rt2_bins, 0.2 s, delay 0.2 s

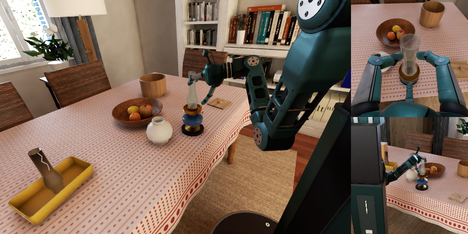R 340 -358 1022, 70 -48 -53, -71 -58 -41, 79, tips 0 -25 153, 24 14 154, -80 46 150. Base. Camera 300 371 1296, 16 -84 -52, -99 -15 -6

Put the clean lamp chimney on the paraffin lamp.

0 128 128 128 128 128 128 63 128 118 126 132 131 127 128 128 128 128 128 128
